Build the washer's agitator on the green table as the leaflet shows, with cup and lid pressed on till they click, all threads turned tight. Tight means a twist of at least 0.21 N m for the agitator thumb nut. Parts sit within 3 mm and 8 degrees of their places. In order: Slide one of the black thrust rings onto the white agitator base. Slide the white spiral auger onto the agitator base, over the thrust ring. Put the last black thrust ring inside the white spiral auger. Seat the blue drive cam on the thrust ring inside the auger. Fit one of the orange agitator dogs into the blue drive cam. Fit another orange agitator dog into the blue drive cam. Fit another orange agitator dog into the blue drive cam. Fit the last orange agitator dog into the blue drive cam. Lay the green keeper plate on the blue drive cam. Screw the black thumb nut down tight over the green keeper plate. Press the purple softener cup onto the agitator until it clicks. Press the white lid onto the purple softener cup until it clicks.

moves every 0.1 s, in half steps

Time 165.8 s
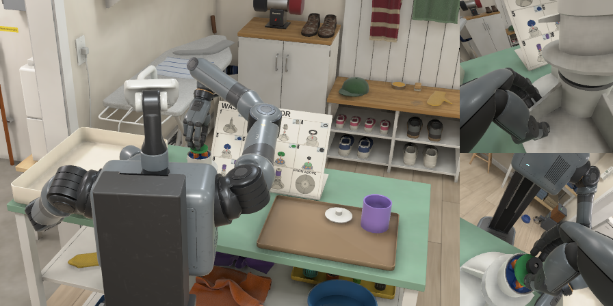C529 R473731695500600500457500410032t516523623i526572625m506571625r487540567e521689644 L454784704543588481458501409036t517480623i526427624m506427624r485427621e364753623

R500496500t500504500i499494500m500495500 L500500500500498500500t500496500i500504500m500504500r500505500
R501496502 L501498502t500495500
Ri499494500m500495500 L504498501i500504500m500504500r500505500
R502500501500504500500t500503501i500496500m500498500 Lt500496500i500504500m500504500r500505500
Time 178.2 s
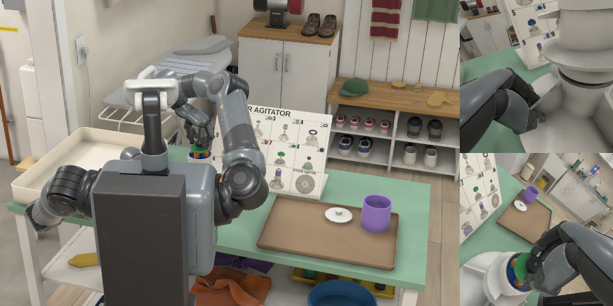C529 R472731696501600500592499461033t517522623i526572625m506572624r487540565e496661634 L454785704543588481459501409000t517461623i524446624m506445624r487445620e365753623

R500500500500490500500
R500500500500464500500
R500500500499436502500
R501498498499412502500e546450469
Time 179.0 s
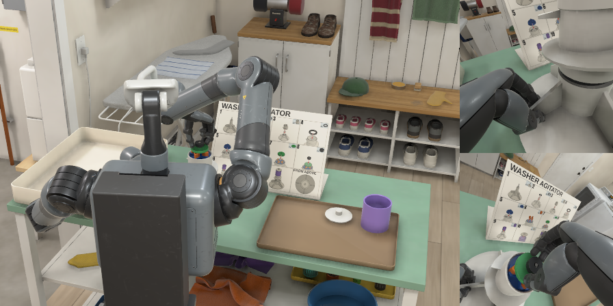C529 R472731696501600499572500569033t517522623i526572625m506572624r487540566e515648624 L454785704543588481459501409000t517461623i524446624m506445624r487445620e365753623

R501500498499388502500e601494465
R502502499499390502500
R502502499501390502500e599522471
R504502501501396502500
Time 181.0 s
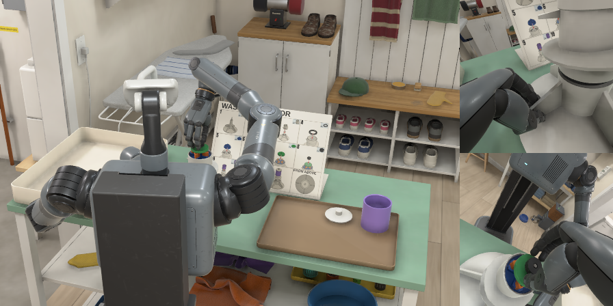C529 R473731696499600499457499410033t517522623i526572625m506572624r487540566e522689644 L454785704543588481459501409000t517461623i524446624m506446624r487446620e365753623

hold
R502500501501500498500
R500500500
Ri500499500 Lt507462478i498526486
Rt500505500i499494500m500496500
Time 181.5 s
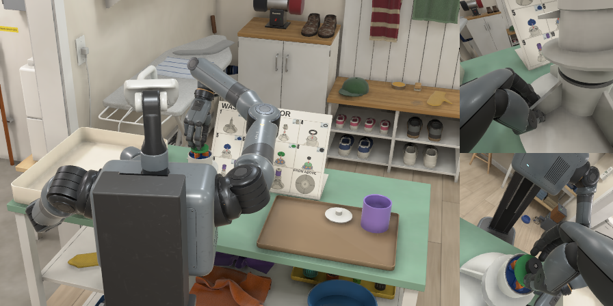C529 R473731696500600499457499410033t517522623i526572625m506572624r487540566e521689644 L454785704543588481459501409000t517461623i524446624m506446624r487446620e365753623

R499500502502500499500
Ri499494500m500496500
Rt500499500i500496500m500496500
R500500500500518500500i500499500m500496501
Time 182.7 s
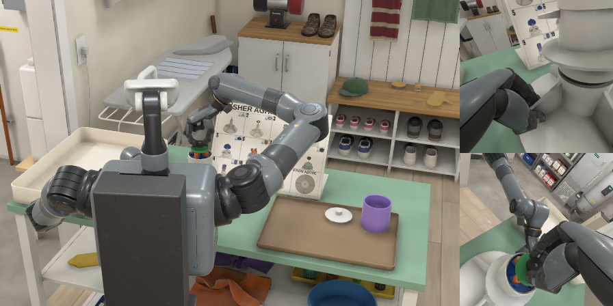C529 R473731695501600499402501519020t516528623i525565625m506565624r487540561e553679626 L454785705543588481459501409000t517461623i524446624m506446624r487446620e365753623

R498500499502588501500t503518495i499488497m500492498
R498500499502582501500t503515496i499490497m500494498r500501497
R498500501502580501500t503514496i499491497e492450475
R498500501502580501500t503513497r500501498
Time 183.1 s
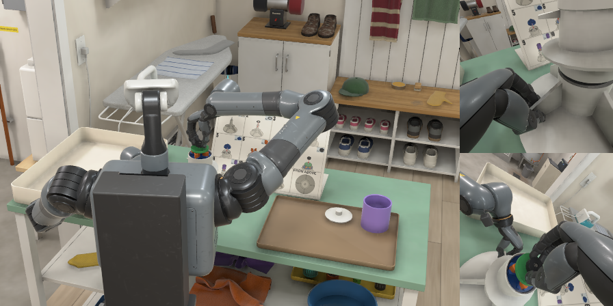C529 R472731695501600499433501574021t516527623i525565625m506566625r487541558e554667618 L454785704543588481459501409000t517462623i524446624m506446624r487446620e365753623

R498500499502580501500t503514496i499490497r500501499
R498500501500590500500t503517495i499489497m500492497r500501499
R498500501500604500500t503519495i499488497r500501499e445470527
R498500501501610498500t503520494i499487496m500490496
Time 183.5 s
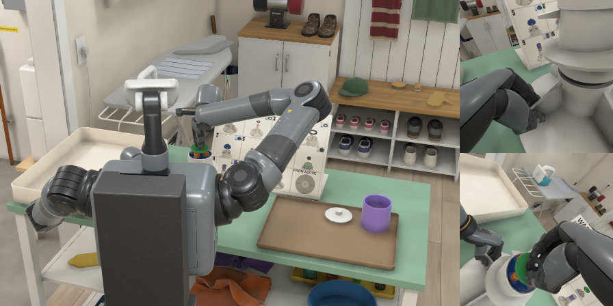C529 R472731695499600499494501600021t516528623i525565625m506566624r486542557e548662620 L454785704543588481459501409000t517462623i524446624m506446624r487446620e365753623

R497500503501612496500t503520494i499486496e409472540
R497500503501612496500m500491496
R499500504501614498500t503519494i499487496e396490540
R499500502501614498500e391494535
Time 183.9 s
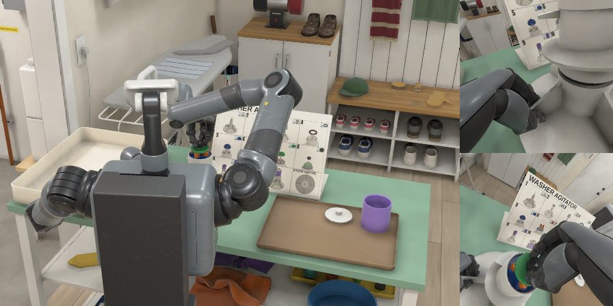C529 R473731696499600500570500571021t516527623i525565625m506565624r486543556e528658628 L454785704543588481459501409000t517462623i524446624m506446624r487446620e365753623

R499500502501612498500e395504530
R499500502499612498500
R499500502499610498500e396516517
R499500502499594498500e396504501
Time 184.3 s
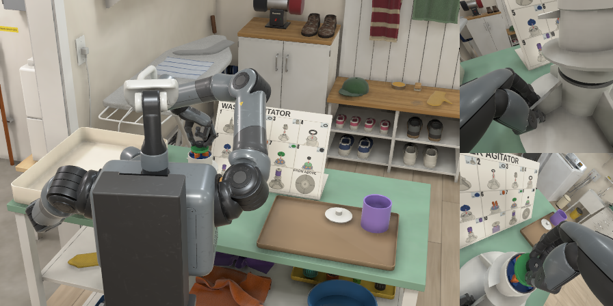C529 R473731697500600500600500496021t516527623i525564625m506565624r486543556e507660634 L454785704543588481459501409000t517462623i524446624m506446624r487446620e365753623

R498498499499574498500t504522493e419510499
R498498501500544500500i499487496m500491497
hold
hold
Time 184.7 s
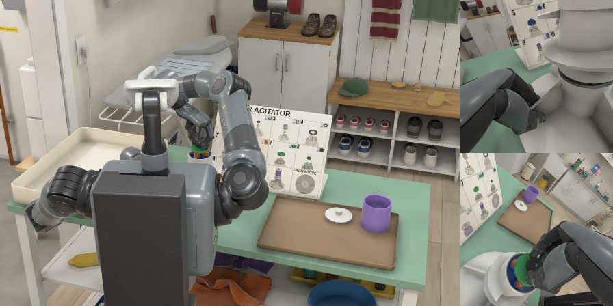C529 R473731697501600501592500461021t517528623i525565625m506566624r486543556e497661634 L454785704543588481459501409000t517462623i524446624m506446624r487446620e364753623

Rt503517495i499489496m500492497
Rt501507499i500496499m500497499
Rt500499500i500501500m500501500
Rt500499500i500501500m500501500
Rt500498500i500501500m500502500
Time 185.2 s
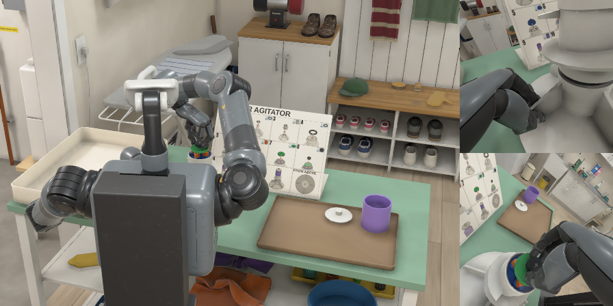C529 R473731697501600501592499461025t517526623i525568625m506568625r486543556e497661634 L454785704543588481459501409000t517462623i524446624m506446624r487446620e364753623

Rt500498500i500501500m500502500
Rt500496500i500503500m500504500
Rt500497500i500503500
Rm500501500
Ri500502500r500499504
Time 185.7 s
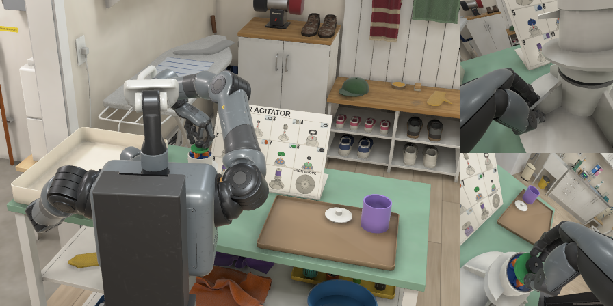C529 R473731697501600501592499462032t517523623i526571625m506572625r486543556e497661634 L454785704543588481459501409000t517462623i524446624m506446624r487446620e365753623

Rr500497506
Rr500497507
R500500500500498500500m500501500r500499506
R500500500500476500500i500500499
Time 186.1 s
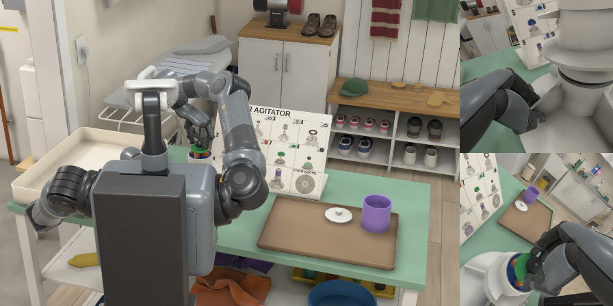C529 R473731697501600501593499462032t517522623i526572625m506571625r487539564e497661634 L454785704543588481459501409000t517462623i524446624m506446624r487446620e365753623

R500500500498446499500r500501503e519468482
R501500498498420499500
R500500500499400502500
R499498498499390502500e573452462
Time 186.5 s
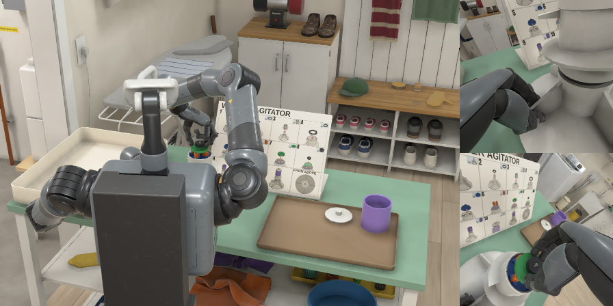C529 R473731697501600499599499517033t517522623i526572624m506572625r487540567e505653629 L454785704543588481459501409000t518462623i524446624m506446624r487446620e365753623

R501498498500390500500
R501500498500390500500 Lt506462478m500513493r500504498
R500500500499388502500e601490465
R501500498499390502500
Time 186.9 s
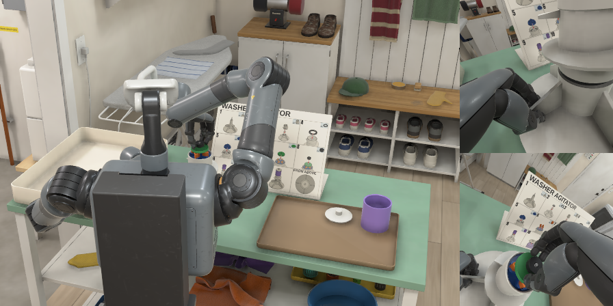C529 R472731696501600499554501584033t517522623i526572624m506572625r487540567e524648621 L454785704543588481459501409000t517462623i524446624m506446624r487446620e365753623

R502500499499390502500e600518467
R504502499499392502500
R504500501499396502500e576532479
R503500503501406502500
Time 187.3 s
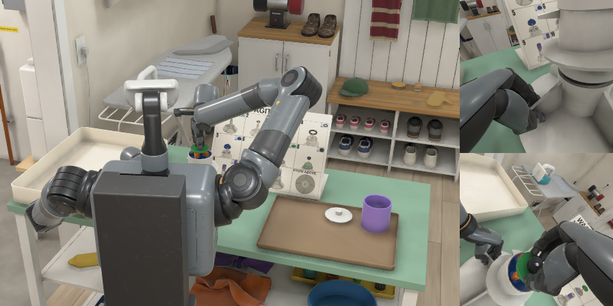C529 R472731695502600498476502597033t517522623i526572624m506572625r487540567e543653615 L454785704543588481459501409000t517462623i524446624m506446624r487446620e364753623

R503500505501416504500
R503500503499422502500e548564515
R503500503498422499500e548590530
R505502503498418499500e535602538
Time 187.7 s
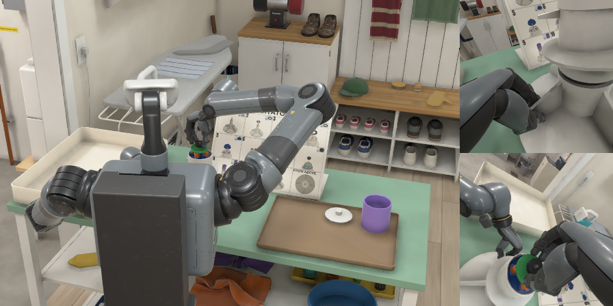C529 R472731695501600499424501565033t517522623i526572624m506572625r487540567e553666618 L454785704543588482459501409000t517462623i524446624m506446624r487446620e365753623

R505502503498414501500e515602545
R504502501498402501500
R502502501498392501500
R499502502499388502500
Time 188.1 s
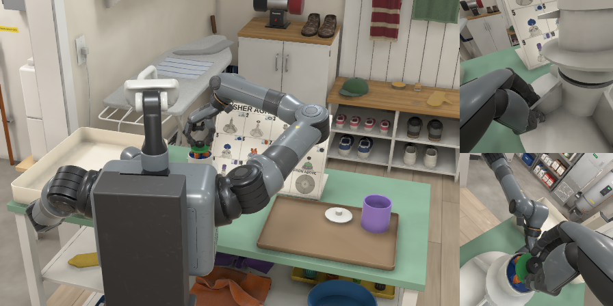C529 R473731695501600499400501500033t517522623i526572624m506572625r487540567e551684629 L454785704543588482459501409000t517462623i524446624m506446624r487446620e365753623

R499502502500388500500
R499502502498388499500e390518562
R498502501499392498500e384500547
R498500501499408498500
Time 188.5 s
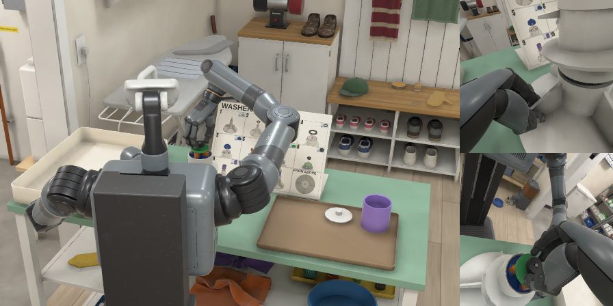C529 R473731696499600500432499427033t517522623i526572624m506572625r487540567e531689641 L454785705543588481459501409000t517462623i524446624m506446624r487446620e365753623

R500500500499432498500
R500500500499466498500
R500500500501490496500
R502500501
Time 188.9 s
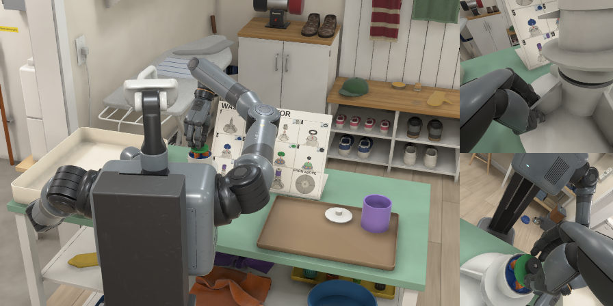C529 R473731696500600499458499409033t517522623i526572624m506572625r487540567e520690644 L454785705543588481459501409000t517462623i524446624m506446624r487446620e365753623

R502500501501500498500
Rt500503500i500497500m500496500
Rt500504500i500496500m500495500
R501500502502502499500t500504500m500495500
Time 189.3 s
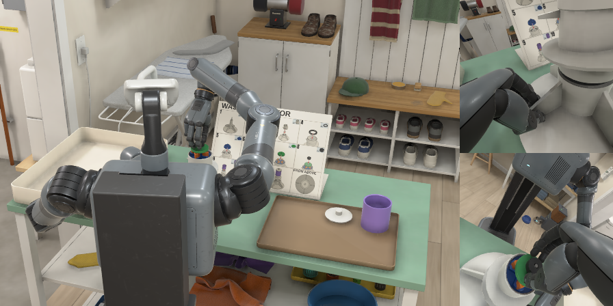C529 R473731696501600499458500409028t517524623i526570624m506569625r487540567e520690644 L454785704543588481459501409000t517462623i524446624m506446624r487446620e365753623

Rt500504500i500496500m500495500
R502500501500508500500t500498500i500496500m500499500
R500500500500532500500e534492490
R500500500500562500500t501511497i500497499m500494497r500500499
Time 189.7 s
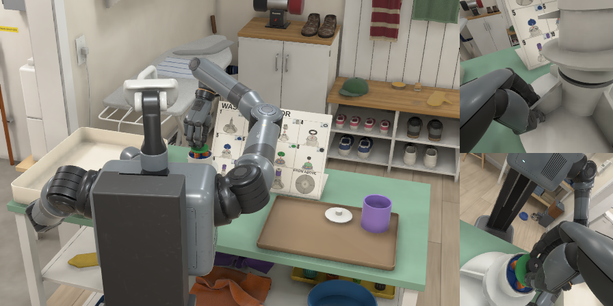C529 R473731696501600500448501415026t517524623i525566625m506568625r487540567e524689643 L454785705543588481459501409000t517461623i524446624m506446624r487446620e365753623

R502500501502588501500t503529491i499489496m500485494r500500497
R502500501502606501500t505541482i498481493m500479490e608484453
R500500500501612502500i498480493m500478490r500500497
R498500499501612502500t504536483r500500497e590462433
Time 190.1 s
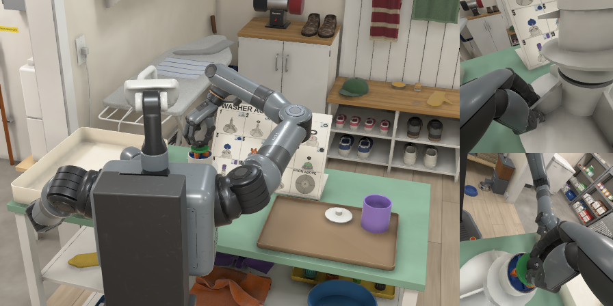C529 R473731695502600500405502470019t517530623i525565624m506567624r487541564e544686634 L454785704543588482459501409000t517461623i524446624m506446624r487446620e365753623

R498500501501612502500t504534485i499482494m500479491r500500497
R498500501501606502500t503530488i499485495m500481492r500500497e548442438
R499500502501596502500t503527490i499487496m500484494r500500497e525436447
R499500504501584502500t502523492i499489497m500485495
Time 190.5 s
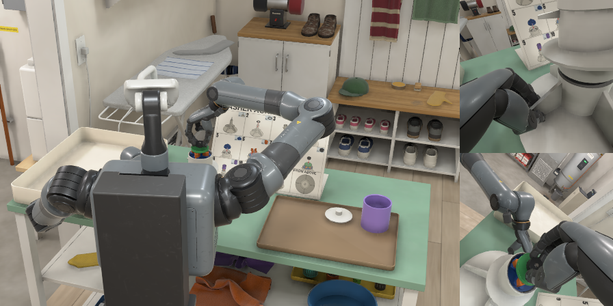C529 R473731695502600500411502545020t517529623i525565624m506567625r487541560e555674621 L454785704543588482459501409000t517461623i524446624m506446624r487446620e365753623

R499500504501582502500t502519493i499491497m500487495r500501498
R499500502501580502500t501517495m500488496r500501498
R499500502500580500500t501516495i499492498
R499500502500588500500t501518494i499491497m500487495r500501499e471470509
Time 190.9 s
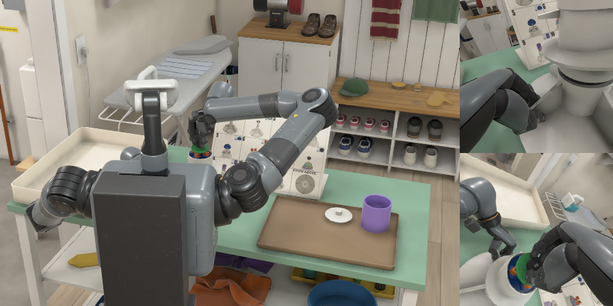C529 R472731695501600499452501588021t517529623i525565624m506567625r487542557e553666618 L454785704543588481459501409000t517461623i524446624m506446624r487446620e365753623

R499500502500600500500t501519494
R499500502502608501500t502521493i499489497m500486494e435472532
R501500504502612501500t502524492i499488497m500484494
R501500504500612500500t502525491i499487496m500484493r500501500e406478541
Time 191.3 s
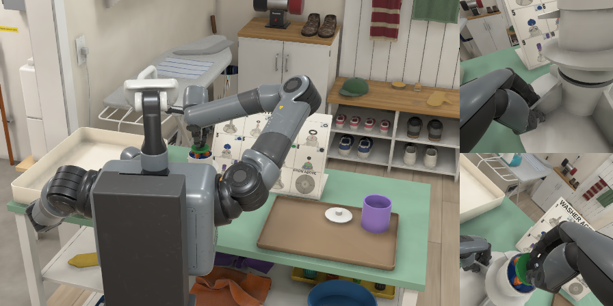C529 R472732696501600500528500596020t517529623i525565624m506567625r486542557e541660624 L454785704543588481459501409000t517461623i524446624m506446624r487446620e365753623

R501500502500612500500i499488496
R502500501501612498500t502524492m500485494e399494535
R502500501501612498500t502523492i499490497m500486494e395500530
R502500501500612500500 Li498527485r500503499
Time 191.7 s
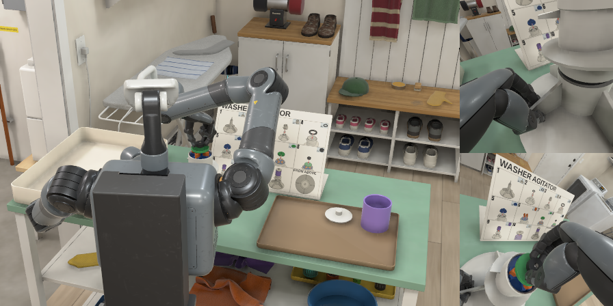C529 R473731697501600500590499544020t517528623i525565624m506566625r486543557e519658632 L454785704543588481459501409000t517461623i524446624m506446624r487446620e365753623

R502502499500612500500t501522493i499491497m500487495e404516520
R502502499500602500500t501521493e399506506
R501500498501582498500e411504499
R499500498500554500500
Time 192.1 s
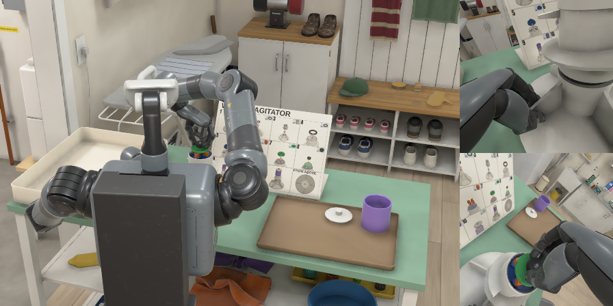C529 R473731697501600500596499471020t517528623i525565624m506566625r486543557e500661634 L454785704543588481459501409000t517462623i524446624m506446624r487446620e365753623

R499500498500524500500
R500500500
hold
hold
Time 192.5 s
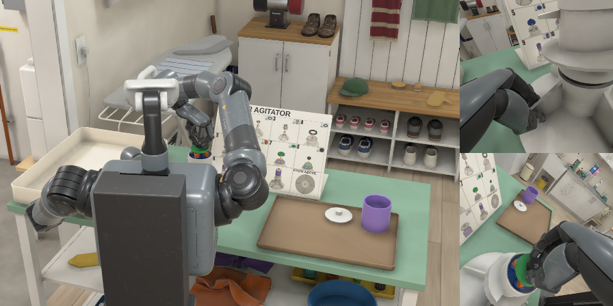C529 R473731697502600500592499461021t517528623i525565624m506567625r486543557e497662634 L454785704543588481459501409000t517462623i524446624m506446624r487446620e365753623

Rt501511497i500495498m500493497
Rt500499500i500499500m500499500
Ri500501500m500501500
Rt500499500i500501500m500501500
Rt500499500i500502500m500502500
Rt500498500i500502500m500502500
Rt500496500i500503500m500504500
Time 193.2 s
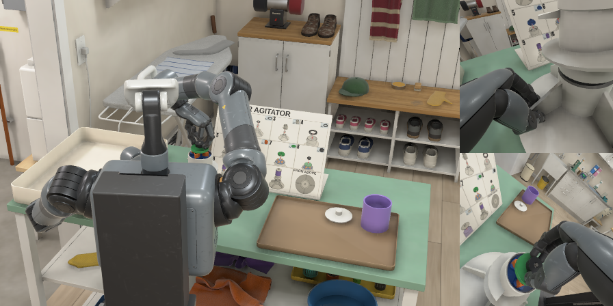C529 R473731697502600500592499461027t517525623i526569624m506570625r486543557e497662634 L454785704543588481459501409000t517462623i524446624m506446624r487446620e365753623

Ri500503500m500503500
Ri500501500r500499502
Rm500500499r500498505
Ri500501500r500497507
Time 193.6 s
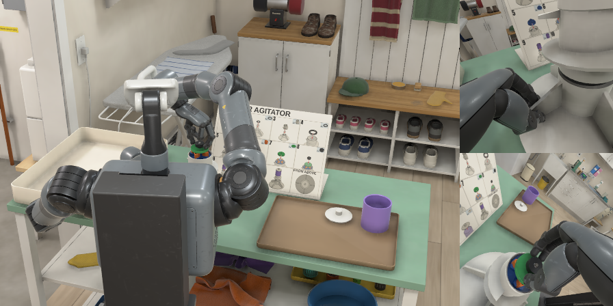C529 R473731697501600500592499461032t517523623i526571624m506572625r487541560e497662634 L454785704543588481459501409000t517462623i524446624m506446624r487446620e365753623

Ri500501500r500498506
R500500500500486500500r500499505
R500500500499460502500r500500503e514474485
R500500500499430502500
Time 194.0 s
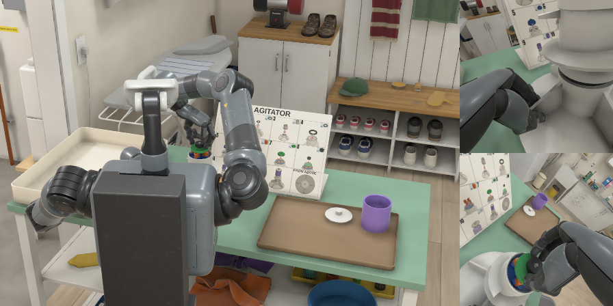C529 R473731697501600500598499481032t517522623i526572624m506572624r487540566e499660633 L454785704543588481459501409000t517462623i524446624m506446624r487446620e365753623

R501500498500406500500
R499500496500392500500m500499500e568450462
R501500496499388502500
R501500498499390502500e591470462
